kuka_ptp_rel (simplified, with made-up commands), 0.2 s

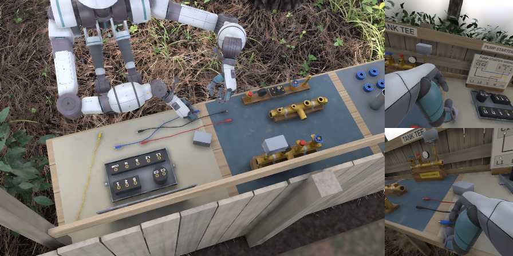R joints 109 10 -88 104 31 -59 114, 671 352 2, -6 66 -75, 100 8 -1, 12, tips 24 35 133, 26 81 135, 8 54 93. L joints 87 67 -19 105 81 -73 58, 772 397 287, 20 -64 -75, -96 -30 0, 12, tips 24 -35 133, 26 -81 135, 9 -55 93. Torso joints 274. Base. Camera 1549 -33 1701, -41 18 -89, 29 96 6

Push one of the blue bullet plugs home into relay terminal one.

R: PTP_REL {A1 -0.06, A2 -0.14, A3 0.00, A4 -0.23, A5 -0.03, A6 0.07, A7 -0.07}
R: GRIP(11.9)
L: GRIP(12.1)
